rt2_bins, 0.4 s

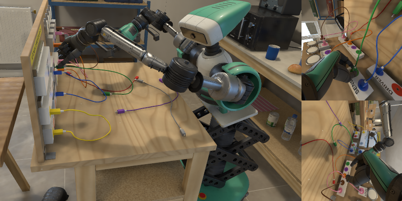R 550 -129 161, 70 -25 -67, 33 94 0, 18, tips 15 23 124, 15 70 125, 6 43 74, -10 40 66, -21 39 60. L 776 21 155, 75 15 -64, 3 96 26, 1, tips 17 -35 124, 17 -57 125, 6 -45 63, -10 -43 56, -22 -42 51. Base. Camera 715 1016 569, -26 -83 -50, -96 25 9

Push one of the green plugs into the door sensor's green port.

0 128 128 128 128 128 128 206 128 128 128 128 128 128 128 128 128 128 128 128 128 128 128 129 129 127 128 128 128 255 130 117 120 130 139 121 128 128 128 128 128 128 128 128 128 128 128 128
